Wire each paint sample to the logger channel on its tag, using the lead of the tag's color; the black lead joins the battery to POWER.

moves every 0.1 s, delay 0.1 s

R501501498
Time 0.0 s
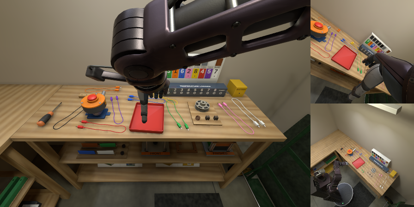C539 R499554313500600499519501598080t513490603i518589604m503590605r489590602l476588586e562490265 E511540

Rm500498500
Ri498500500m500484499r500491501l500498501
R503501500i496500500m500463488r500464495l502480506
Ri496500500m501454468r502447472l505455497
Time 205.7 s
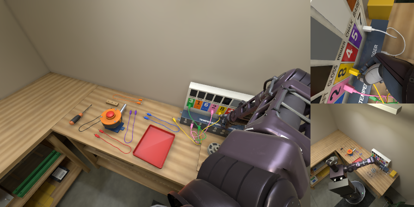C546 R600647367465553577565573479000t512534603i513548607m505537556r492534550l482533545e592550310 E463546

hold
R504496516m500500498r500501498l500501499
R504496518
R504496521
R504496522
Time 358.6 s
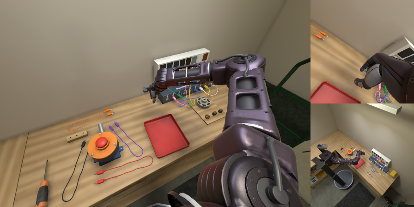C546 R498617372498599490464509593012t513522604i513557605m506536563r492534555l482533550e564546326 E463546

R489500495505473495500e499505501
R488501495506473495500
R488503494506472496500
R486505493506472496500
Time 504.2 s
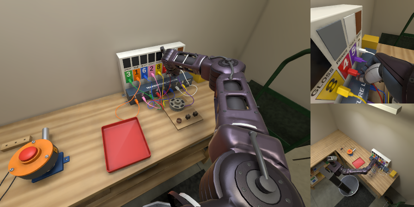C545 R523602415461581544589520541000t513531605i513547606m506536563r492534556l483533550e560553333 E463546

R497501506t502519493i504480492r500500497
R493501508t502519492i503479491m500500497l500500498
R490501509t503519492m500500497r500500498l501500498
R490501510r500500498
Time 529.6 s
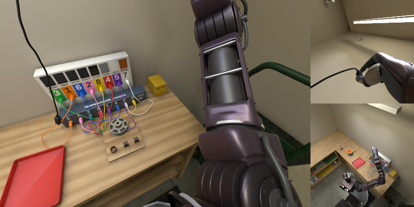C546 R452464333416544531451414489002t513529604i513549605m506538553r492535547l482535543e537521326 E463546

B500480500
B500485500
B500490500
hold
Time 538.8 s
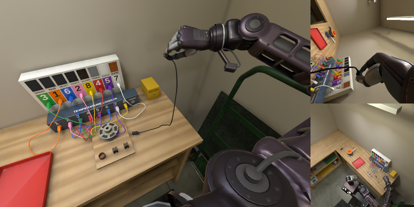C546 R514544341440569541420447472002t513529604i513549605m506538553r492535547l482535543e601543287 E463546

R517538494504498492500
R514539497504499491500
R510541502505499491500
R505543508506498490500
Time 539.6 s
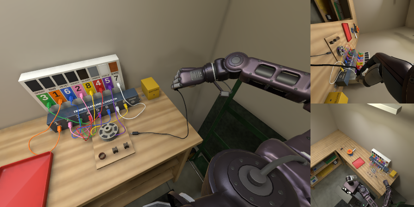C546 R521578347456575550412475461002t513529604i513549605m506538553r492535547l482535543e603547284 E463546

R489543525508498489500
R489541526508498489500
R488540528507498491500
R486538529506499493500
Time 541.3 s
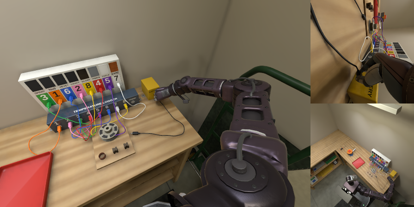C546 R505625382469574559411499455002t513529604i513549605m506538553r492535547l482535543e573564319 E463546

hold
hold
R499501500
R499502500
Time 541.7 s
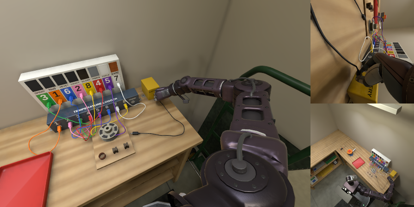C546 R505625382469574559411499455002t513529604i513549605m506538553r492535547l482535543e573564319 E463546

hold
hold
hold
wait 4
Rt502518493i503484494r500501499
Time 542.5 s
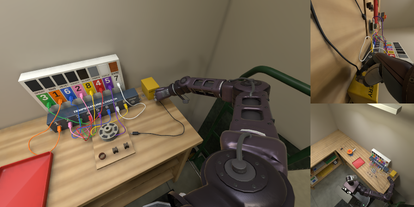C546 R505625382469574559411499455002t513529604i513549605m506538553r492535547l482535543e573564319 E463546

hold
hold
Ri501482492
hold
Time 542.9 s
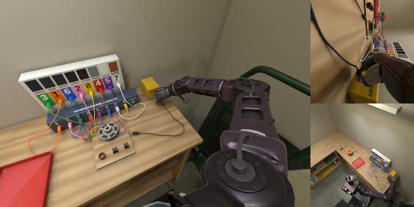C546 R505625382469574559411499455001t513530604i516550606m506538553r492536547l482535543e573564319 E463546

hold
R498499500501503500500
R496498501502506500500
R496498502502506500500
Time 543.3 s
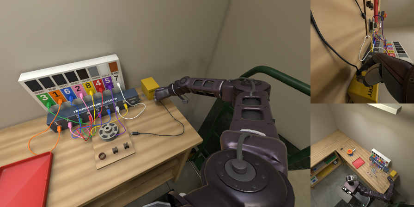C546 R505625382471574561410499457001t513530604i516550605m506538553r492536547l482535543e573564319 E463546

R496499503t504517493
R497501504
R497501505
R497501504
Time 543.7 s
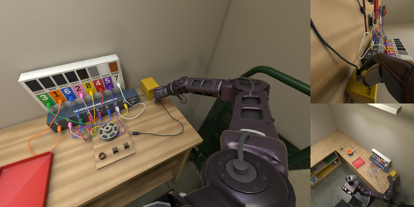C546 R503624384473573563408500461001t514530604i516550605m506538553r492536547l482535543e573564320 E463546

R497501502
R498501502
R498502502
hold
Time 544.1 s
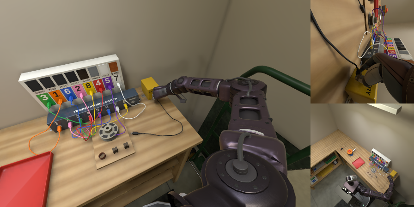C546 R503624385473573563408500461001t516530604i516550605m506538553r492536547l482535543e571565321 E463546

R499501502
hold
hold
R499500503
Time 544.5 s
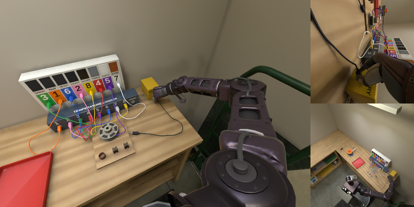C546 R503624385473573563408500461001t516530604i516550605m506538553r492536547l482535543e571565321 E463546

R500499504
hold
hold
hold
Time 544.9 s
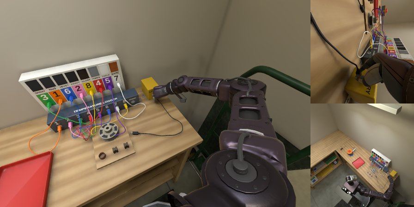C546 R503624386473573562408500461001t516530604i516550605m506538553r492536547l482535543e571565321 E463546

hold
Rt501516494
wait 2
R499501504t502525488i503472485m500500501r500500501
R499501506t503533481i505466478
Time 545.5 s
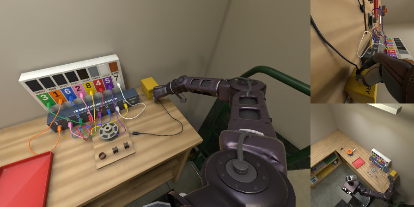C546 R503624386473573562408500461001t516530604i516550605m506538553r492536547l482535543e571565321 E463546

R498500507r499500500
R497500509t503533480i507465478
Ri507466478m500500499
Rt502532481
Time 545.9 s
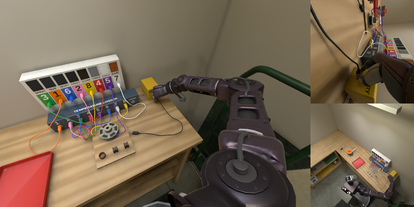C546 R502624387473574562408500460000t517531603i514550605m506538553r491536547l482535543e570565322 E463546

hold
hold
R498502511t502535478i509462474
R497503514t502536477i509461472
R497504513t501536476
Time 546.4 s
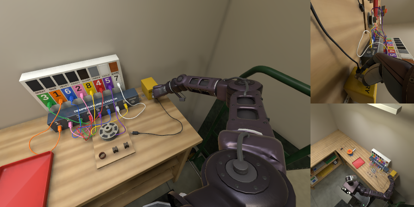C546 R502624388473574562408500460000t519533603i513551605m506538552r491536547l481535543e569566323 E463546

Rt499534477
hold
hold
R498502504
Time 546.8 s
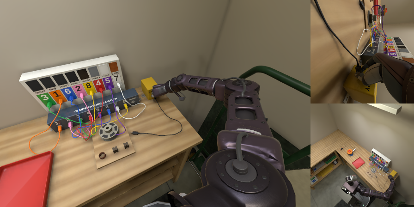C546 R502624389472573562408500460000t521535602i513553605m506538552r491536547l481535543e568566323 E463546

R499501502
R499501501
R500502500
hold
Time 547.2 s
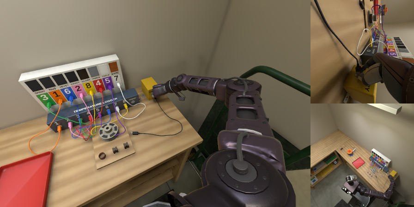C546 R502624388473573562408500460000t520535602i513552605m506538552r491536547l481535543e569566322 E463546

hold
R500501500t499526485i507466482
R500501499t499509496i502487496
R500501499t500499500i500501500
R500501498t500498500i500503500
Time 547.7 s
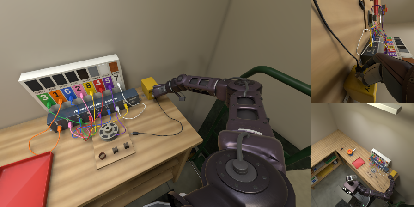C546 R502624388473573563408500460000t520534602i513553606m506538552r491536547l481535543e570566322 E463546

R502502493t500498500i500503500
R504503487
R506503482
R506503483i500498500
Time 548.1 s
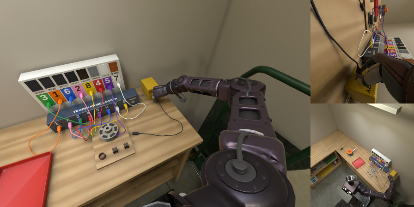C546 R503624385473573563408500461003t520531603i513556606m506538552r491536547l481535543e572565320 E463546

R504503489t500499500m500500501
Rt497496501m500499504r500499504l500499501
Rt495495502m500497505r500499503l501498504
Rt495495502m499500504r500499506l500499503
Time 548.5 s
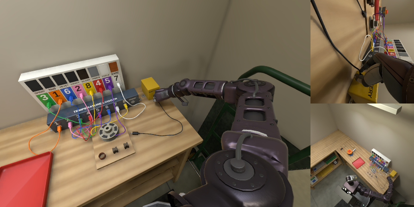C546 R505625381473573563408500461004t519529603i513554606m506538554r491535548l481535543e575564318 E463546

Rt496497501m499500503l501499505
Rt497504500i501494500m500501505r500499504l501499504
R500500499t498506500m500500505
Ri501493500
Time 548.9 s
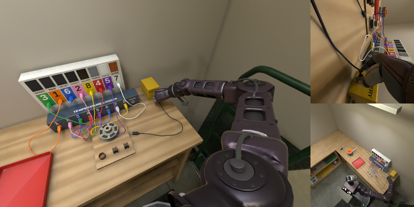C546 R505625381473573563408500461006t514526605i513553606m505536559r491534554l482533549e575564318 E463546

Rt500505500i501493500
Rt500505500i501493499
Rt500502500i500496499
Rt500509497i501490497m500500499
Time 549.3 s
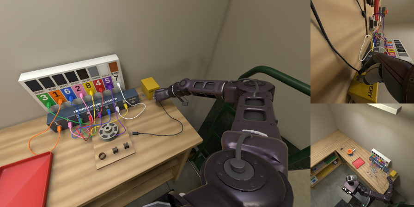C546 R505625381473573563408500461000t513531605i514547606m505537563r491534555l482532550e575564318 E463546

Rt501515494i502484494m500500497r500500498l500500498
Rt502519492i504480491
Ri504480491m500500497r500500497l501500498
Rm500500497l501501498
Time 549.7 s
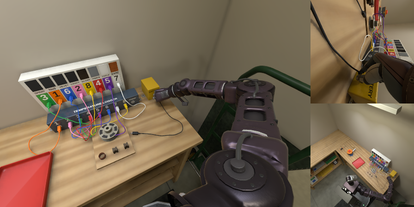C546 R505625381473573563408500461000t512532605i514545606m505537560r491534554l482532548e575564318 E463546

Rt502519492i504480491r500500498
Rt502520492m500500497r500500498l500500498
Rr500500498l500500498
Ri504479491m500500498r500500498
Rm500500498r500501498l500501498
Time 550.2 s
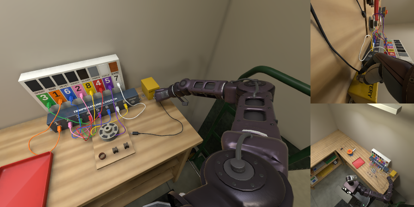C546 R505625381473573563408500461000t512532605i514545606m505537556r491534550l482533545e575564318 E463546

R498501502
R496500506
R494499509m500501499r500501499l500501499
R494500511
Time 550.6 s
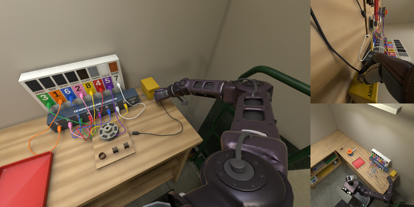C546 R504625382473573562408500460000t514533605i514542605m505537554r492535548l482534543e574564319 E463546

R494499512t500520492i503482491m500501499r500501499
hold
hold
hold
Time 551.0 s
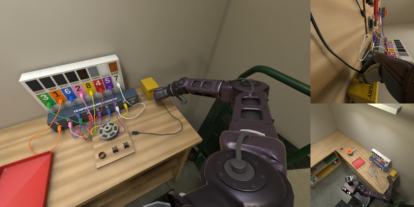C546 R503625383473574562408500460000t516533605i515539604m505538553r492536548l482535543e572565321 E463546

hold
R495500513
R494500516
hold
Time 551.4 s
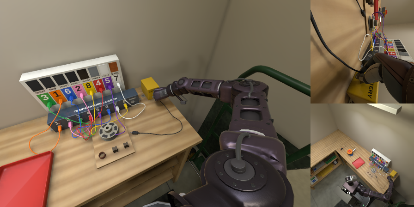C546 R503625384473574561408500460000t516533605i516537603m505538553r492536547l482535543e572565321 E463546

R494497513502501501500t499521491i502487493r500501499
hold
hold
R497498508
R499499504
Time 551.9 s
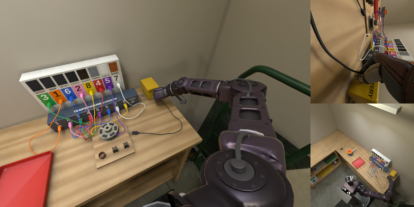C546 R503625384473574561408500460000t516530606i516536603m505538553r492536547l482535543e571566322 E463546

R500500501
R500500500
hold
hold
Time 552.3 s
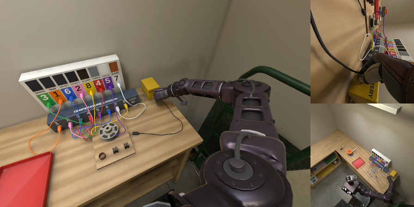C546 R504626382473573562408500461000t515530605i515537603m505538553r492536547l482535543e574565319 E463546

hold
R499500500
Rt500514495i501494497m500499502r500499501l500500501
R499500500t499501498i499508501m500499506r500498505l500499503
Rt499492500i498517502r500497506l501498506
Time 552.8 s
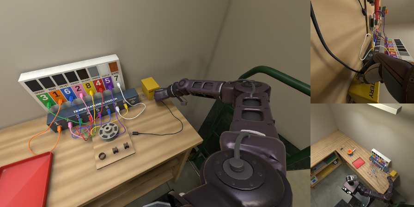C546 R504626382473573563408500461000t514533605i515537603m505538553r492536547l482535543e574565319 E463546

Rt499491500i498517502m500500505r500499506l500499504
R499500499t499491500i498516501m500500504l500500502
R500500498i499506500m500499503r500500502l500500501
R501499497t500498500i500501500m500500502r500500502l501499502
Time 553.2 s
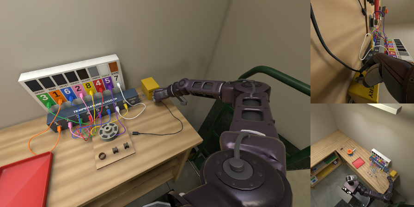C546 R504626382473573563408500461008t513525605i513555605m505537560r492534554l482533548e574565319 E463546

R501498497r500500501
R501498498i500499500
Rt500501500
R500500499
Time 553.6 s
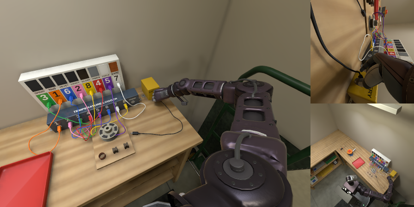C546 R504625381473573563408500461011t513523604i513556605m505537562r492534555l482532550e575565318 E463546

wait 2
R500499499t500505500i500496500
R499499500
R499499500t500505500i500496500
Rt500504500i500495500
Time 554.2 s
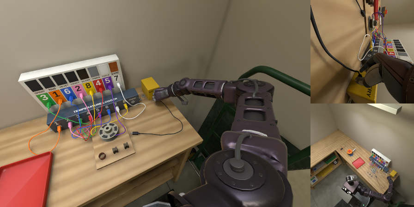C546 R504624381473573563408500461005t513527604i513553605m505537562r492534555l482532550e575564318 E463546

Rt500504500
Rt500504500i501495500
Rt500499500i501495500
Rt500499500i501495500
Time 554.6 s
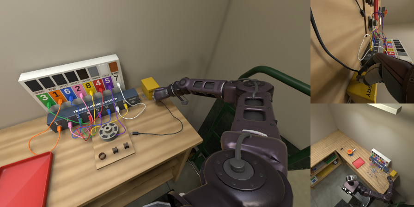C546 R504624382473573563408500461000t513531605i513548606m505537562r492534555l482532550e575564318 E463546

Rt500506498i500496498
Rt501512496i501491496m500500498r500500498l500501499
Rt501513496i502490496m500500497l501500498
Ri502490496r500500497l501500498
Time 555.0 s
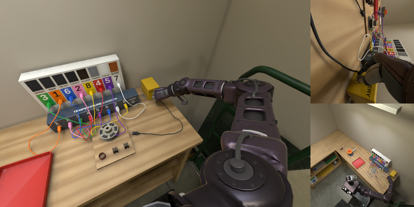C546 R504624382473573563408500461000t513531604i514547605m505537562r492534555l482532549e575564318 E463546

Rm500500497l501500498
Ri501489496r500500498l500500498
Rm500500497r500500498l500500498
R498500501t501511496r500500498l500500498
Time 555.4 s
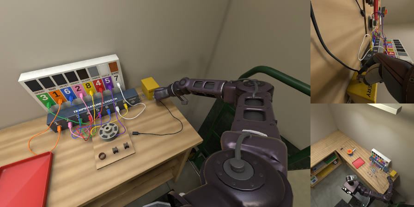C546 R504624382473573563408500461000t512533604i514547606m505537558r492534552l483533546e575564318 E463546

R497500505t501512496i502488495m500500497r500500498
R496500507t501513496i502487495r500500498l500501498
R496500509t501515495i502485494m500500498r500500498
R496501509t501516494i503484493m500500498r500501498
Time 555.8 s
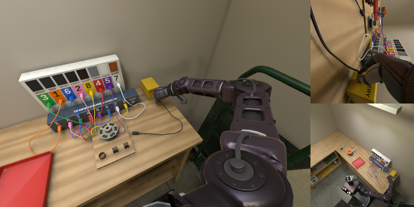C546 R504624383473573562408500460000t513533604i513546605m505537555r492534549l482533544e573565320 E463546

R496501509t502518492i504482492m500501498l500501499
hold
Rr499501499
Rl500501500
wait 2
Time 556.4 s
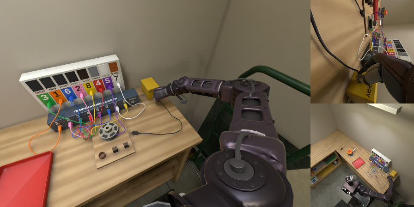C546 R503624383472574562408500460000t513532604i514546605m505538553r491535547l482535543e572565321 E463546

R495501511
R494501513e494498504
R494501514e493498505
R494501515
